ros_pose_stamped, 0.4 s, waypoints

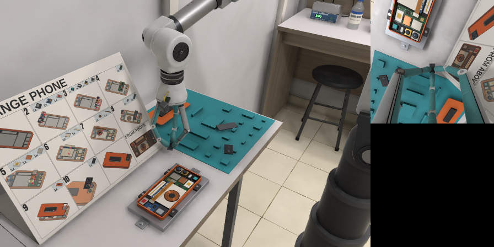R 483 54 38, 0 1 -100, 99 -15 0, 8, tips 0 -10 199, 10 6 200, -8 5 199. Base. Camera 50 680 626, 43 -70 -56, -84 -54 3
pose: {position: {x: 0.4826, y: 0.0539, z: 0.0379}, orientation: {x: -0.760, y: -0.650, z: -0.002, w: 0.001}}
gripper: {position: 0.0082}
thumb: {thumb_x: 0.0000, thumb_y: -0.0102, thumb_z: 0.1989}
index: {index_x: 0.0100, index_y: 0.0063, index_z: 0.1996}
middle: {middle_x: -0.0083, middle_y: 0.0048, middle_z: 0.1990}
base: {forward: 0.0000, left: 0.0000, turn_left: 0.000}

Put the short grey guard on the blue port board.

pose: {position: {x: 0.4700, y: 0.0826, z: 0.0524}, orientation: {x: -0.830, y: -0.558, z: -0.001, w: 0.002}}
gripper: {position: 0.0000}
thumb: {thumb_x: 0.0000, thumb_y: -0.0043, thumb_z: 0.1970}
index: {index_x: 0.0030, index_y: 0.0013, index_z: 0.1967}
middle: {middle_x: -0.0032, middle_y: 0.0018, middle_z: 0.1971}
base: {forward: 0.0000, left: 0.0001, turn_left: 0.000}
